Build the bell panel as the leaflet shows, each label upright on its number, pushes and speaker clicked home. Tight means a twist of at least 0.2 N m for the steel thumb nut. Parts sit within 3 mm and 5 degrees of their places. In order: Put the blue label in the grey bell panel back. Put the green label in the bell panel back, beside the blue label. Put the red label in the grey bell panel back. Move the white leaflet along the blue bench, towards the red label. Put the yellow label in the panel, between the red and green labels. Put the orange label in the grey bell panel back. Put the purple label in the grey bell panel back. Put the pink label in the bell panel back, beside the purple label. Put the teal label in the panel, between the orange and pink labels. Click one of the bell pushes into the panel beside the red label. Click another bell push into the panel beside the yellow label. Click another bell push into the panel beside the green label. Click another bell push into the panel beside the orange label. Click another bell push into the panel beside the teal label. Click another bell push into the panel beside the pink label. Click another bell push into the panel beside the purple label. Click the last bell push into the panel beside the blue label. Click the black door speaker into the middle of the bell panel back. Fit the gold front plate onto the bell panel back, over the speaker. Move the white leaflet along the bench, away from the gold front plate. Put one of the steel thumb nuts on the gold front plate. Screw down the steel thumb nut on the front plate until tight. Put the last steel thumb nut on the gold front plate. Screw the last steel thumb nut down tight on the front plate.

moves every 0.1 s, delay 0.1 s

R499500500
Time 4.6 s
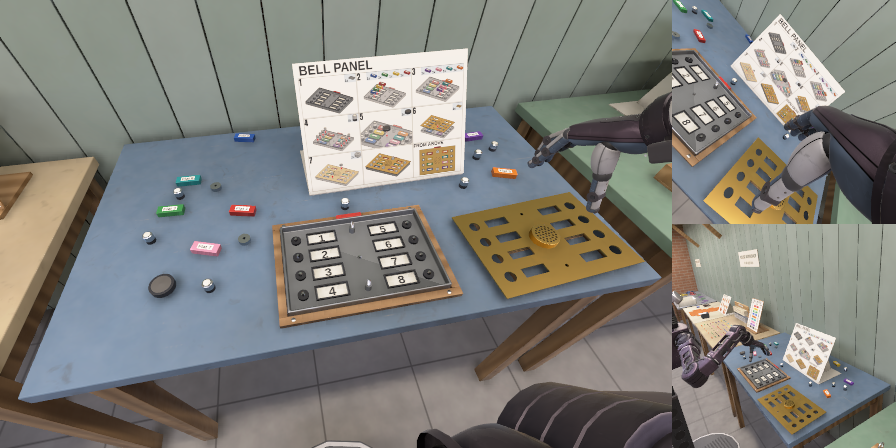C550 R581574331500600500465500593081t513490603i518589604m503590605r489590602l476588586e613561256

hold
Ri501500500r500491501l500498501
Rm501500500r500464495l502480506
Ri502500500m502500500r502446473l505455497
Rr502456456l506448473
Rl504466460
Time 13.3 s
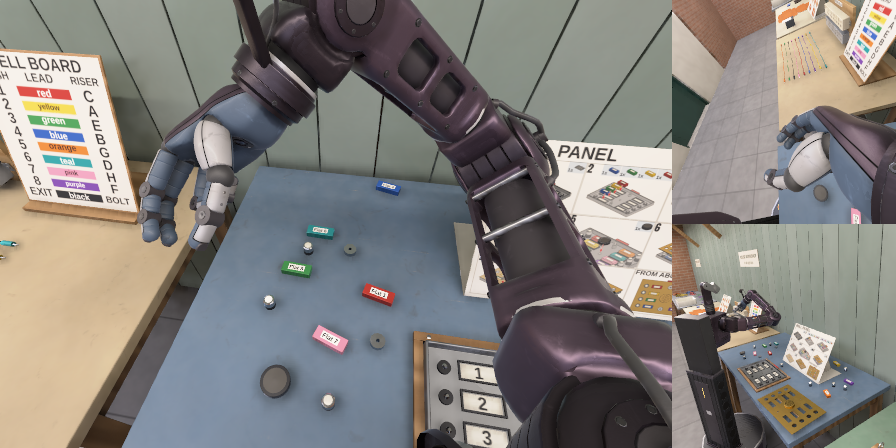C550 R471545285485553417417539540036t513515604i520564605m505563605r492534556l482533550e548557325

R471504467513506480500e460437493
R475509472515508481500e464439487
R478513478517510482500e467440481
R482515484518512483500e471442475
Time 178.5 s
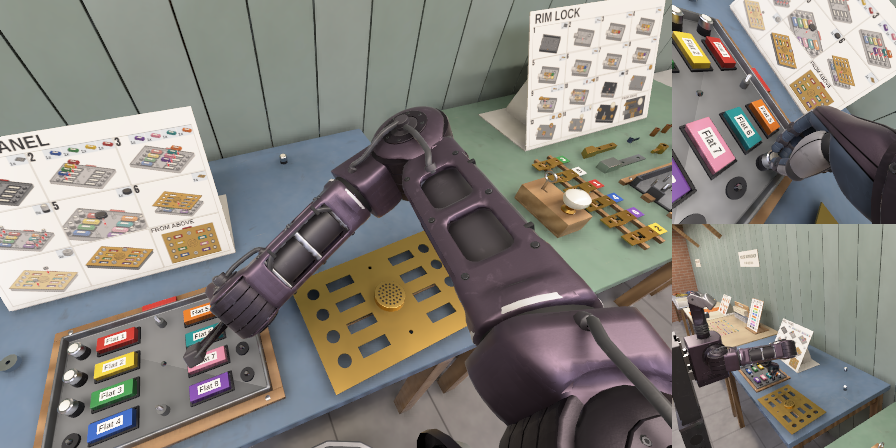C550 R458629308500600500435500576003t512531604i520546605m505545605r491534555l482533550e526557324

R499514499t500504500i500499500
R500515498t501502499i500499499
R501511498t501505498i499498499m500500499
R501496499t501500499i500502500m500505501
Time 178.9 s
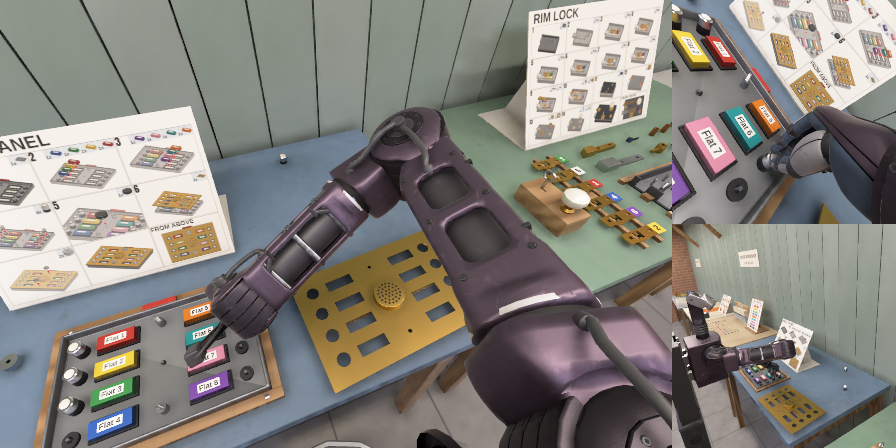C550 R457629309499600501435498576000t512531605i520545606m505541604r491534555l482533550e524558325

R501481499t501492500i500510500m501514501
R500478499t501485500i501512499m500519501
R500486498i500514499m500516500
Ri499509500
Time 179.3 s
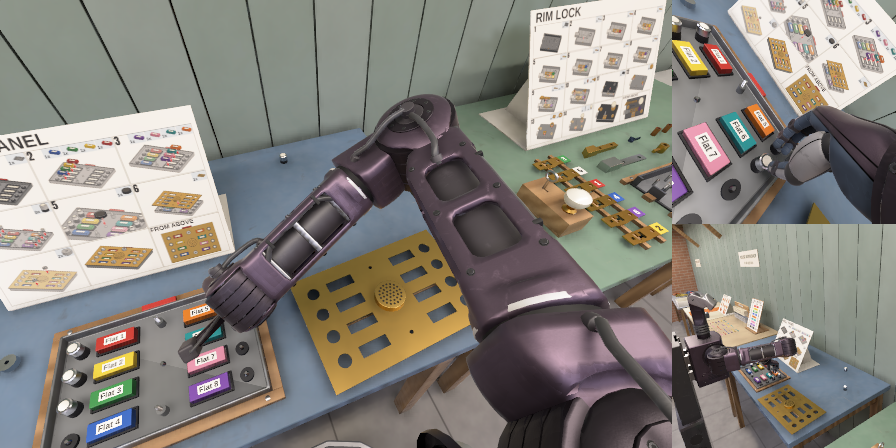C550 R458624308500600500435500576021t513522604i521555605m506556605r491534555l482533550e526554325

hold
hold
Ri500501500
R500499501
R502499511500501500500e506494501
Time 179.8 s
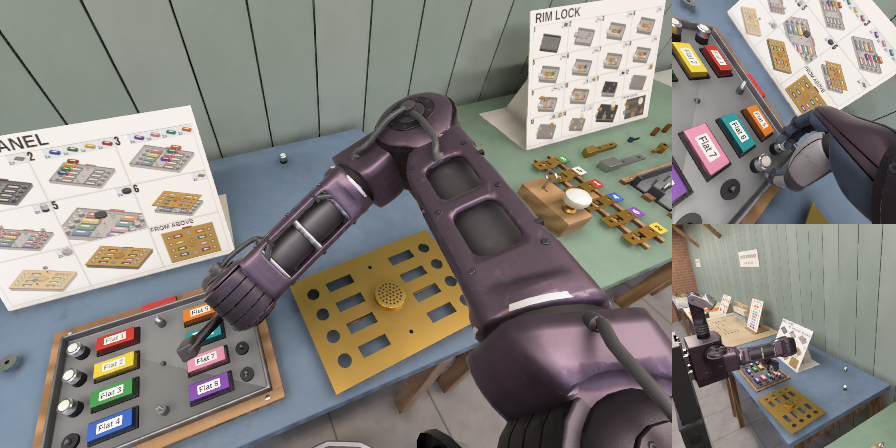C550 R458624308500600500435500576032t513517604i520562605m506562605r491534555l482533550e526553325

R505499525500503500500
R508500541500505500500
R511500550500506499500
R512500555500506500500e522493501
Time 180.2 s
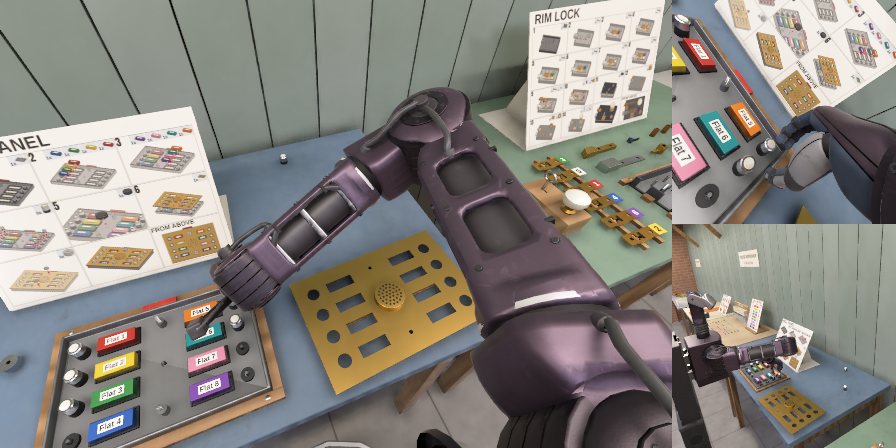C550 R459624317500600500438500578033t513517604i520562605m506562605r491534555l482533550e531552325

R512499555501506500500
R512499556501506500500
R512499554500506500500
R510499546500505500500
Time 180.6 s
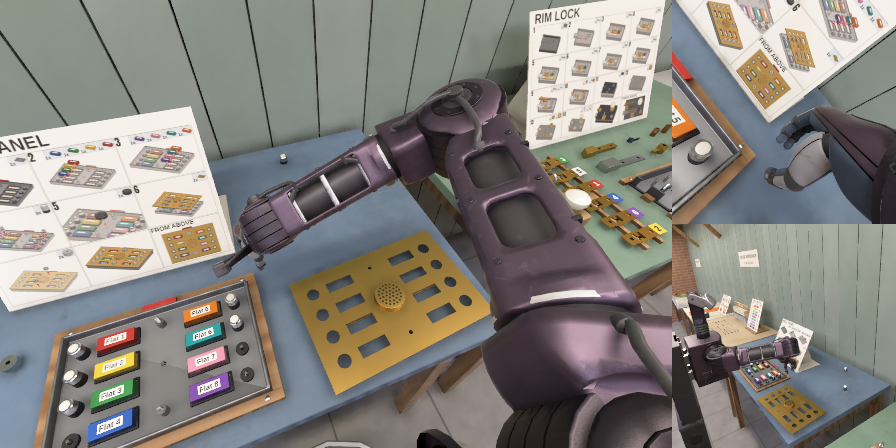C550 R464624338500600500444500583033t513517604i520562605m506562605r491534555l482533550e538550325

R507499534501504500500e502499500
R504499517e499498500
R501499506
hold
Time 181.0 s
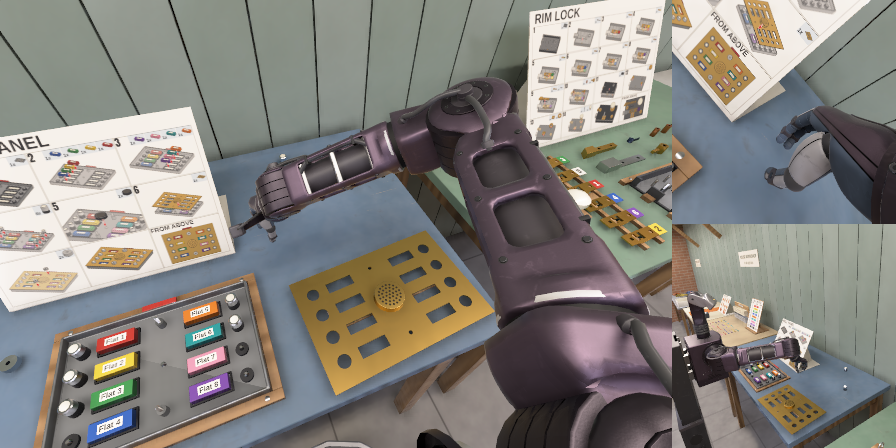C550 R468624352500600500449500586033t513517604i520562605m506562605r491534555l482533550e540549325

hold
B501500500
B508499500
B520497500
B535494500
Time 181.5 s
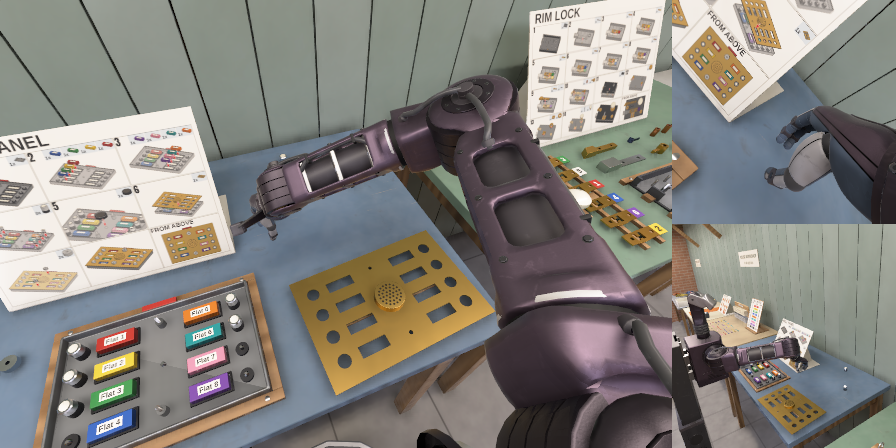C550 R468623353500600501449499586033t513517604i520562605m506562605r491534555l482533550e540549328

B548492500
B555491500
B558491500
B556491500
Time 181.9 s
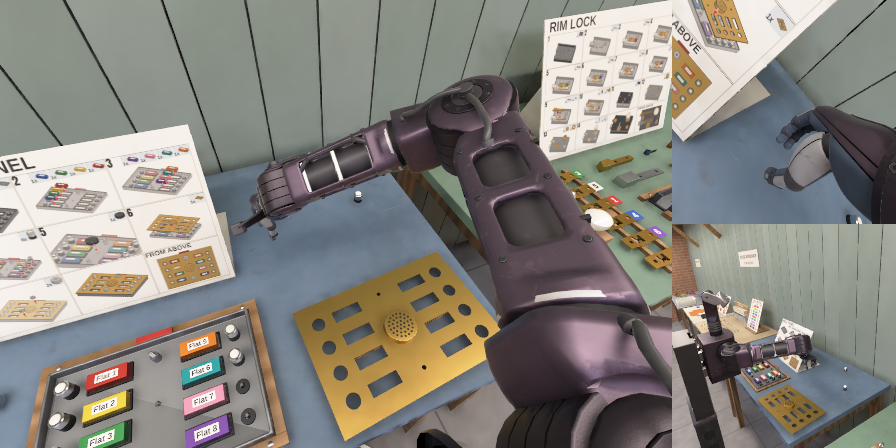C550 R468624353500600500449500586033t513517604i520562605m506562605r491534555l482533550e540549326

B550492500
B539493500
B525496500
B511498500
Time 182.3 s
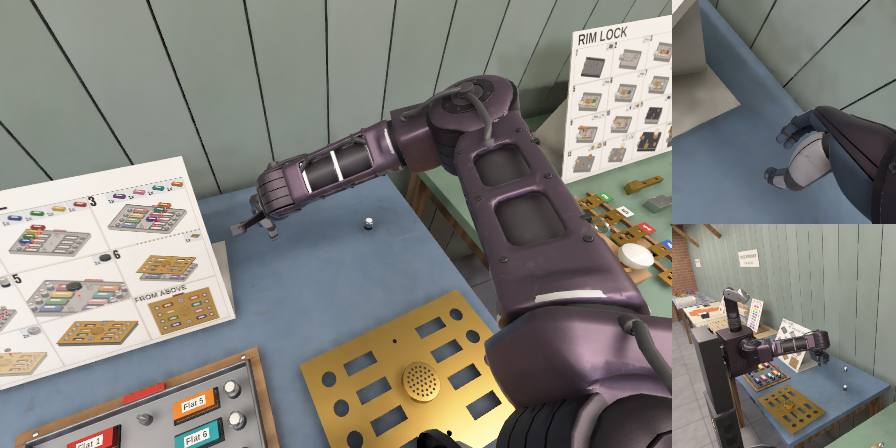C550 R468624352500600500449500586033t513517604i520562605m506562605r491534555l482533550e541549324

hold
hold
hold
hold
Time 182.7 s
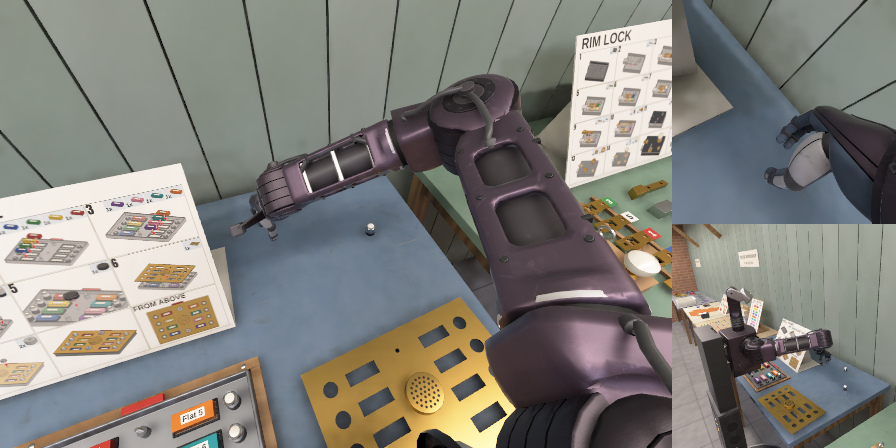C550 R468623352500600501449500586033t513517604i520562605m506562605r491534555l482533550e540549326

hold
hold
hold
R502499512500502500500
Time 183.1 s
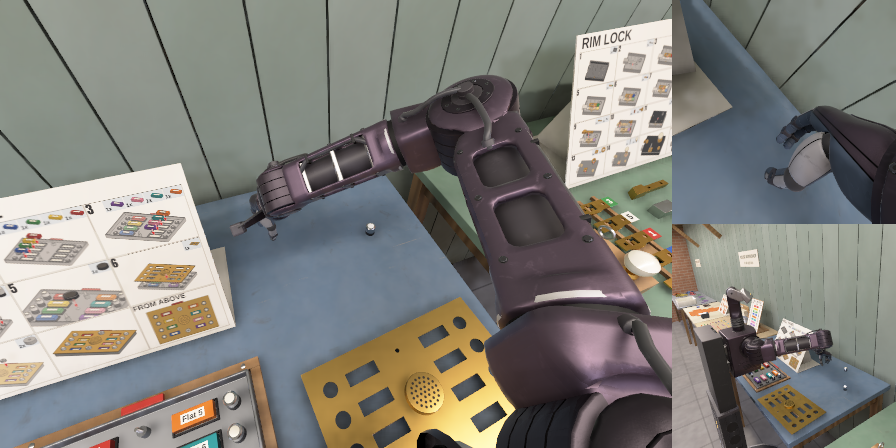C550 R468624353500600500449500586033t513517604i520562605m506562605r491534555l482533550e540549325

R504499527500504500500
R507499544500507500500
R508499553500508500500
R509500558501509500500e485508500
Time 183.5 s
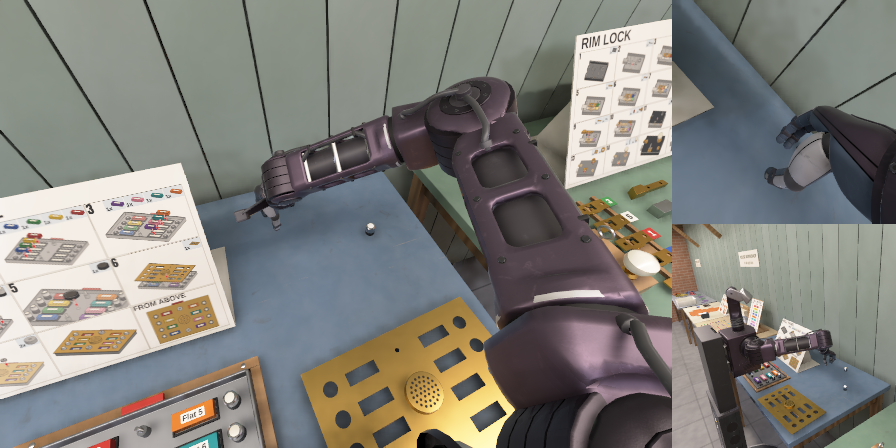C550 R469624361500600500453500588033t513517604i520562605m506562605r491534555l482533550e539550325

R509503557501508500500e480511499
R508509546501507500500
R506512532501505500500
R503510515501503500500
